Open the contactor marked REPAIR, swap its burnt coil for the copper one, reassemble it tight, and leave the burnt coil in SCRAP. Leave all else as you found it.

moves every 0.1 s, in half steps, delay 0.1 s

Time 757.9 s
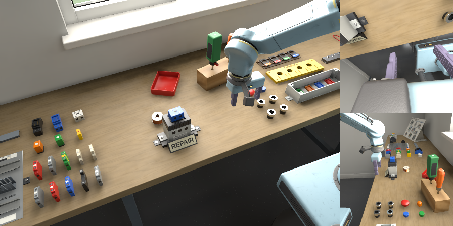C546 R542648402500600500595500532072e610560377

hold
B500505500
B499518500
B498533500
B498543500
B498544500
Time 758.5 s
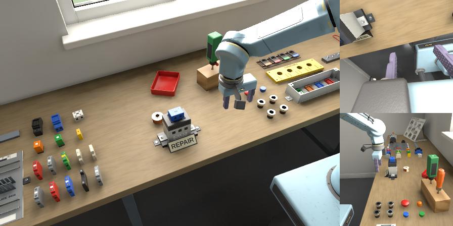C546 R533648399500600500595500532072e604560374

B498536500
B498521500
hold
hold
hold
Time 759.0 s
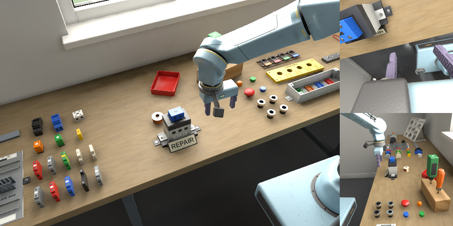C546 R521648394500600501595500532072e589560368

hold
hold
hold
R507502510501490499500
R516502524504476499500
R527504541507460499500
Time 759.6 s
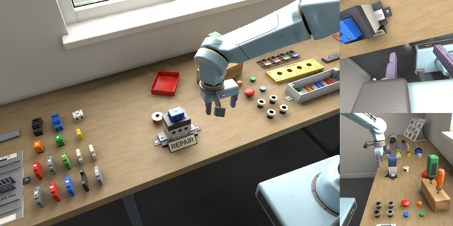C546 R522648395500600501594500535072e590560368

R537506551508448497500
R541508558510442496500
R540508559511440497500
R540508559511440497500
R540506559510440496500
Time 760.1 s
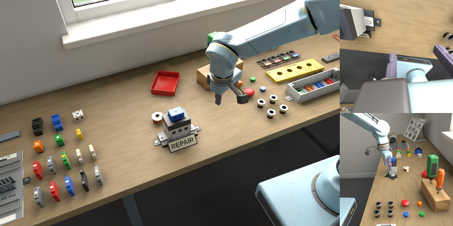C546 R531650409500600509567493574072e594559371

R541506558510440496500
R541508558511440497500
R539506558511440497500
R539506558510442496500
R539506558510442496500
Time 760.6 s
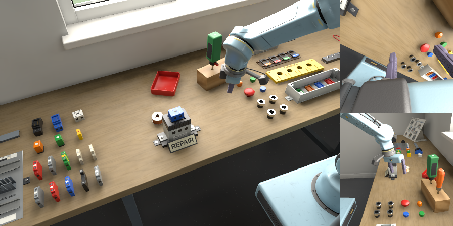C546 R542652425496598518516483597072e600559374

R539508558511440497500
R539508558511440497500
R537506554510444496500
R529504542508456497500
R517502528506470500500
